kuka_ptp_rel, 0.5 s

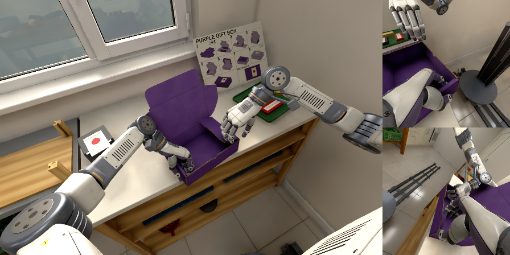R joints 36 34 -33 108 81 -86 -42, 466 -104 958, 0 8 -100, 0 100 8, 40, tips 15 20 125, 21 74 126, 4 75 125, -12 75 122, -27 77 109. L joints 67 32 -86 74 115 -82 -51, 464 121 875, -49 17 -86, 14 98 11, 3, tips 18 -39 123, 21 -58 125, 4 -56 123, -12 -54 119, -27 -56 109. Torso joints 735. Base. Camera 157 179 1440, 65 -24 -72, -43 -90 -9

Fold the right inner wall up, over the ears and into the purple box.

R: PTP_REL {A1 -1.53, A2 -0.94, A3 -2.90, A4 -3.75, A5 -2.53, A6 0.88, A7 -2.53}
R: GRIP(40.7)
L: PTP_REL {A1 0.01, A2 -0.39, A3 -0.02, A4 -0.75, A5 0.08, A6 -0.23, A7 -0.27}
L: GRIP(0.0)
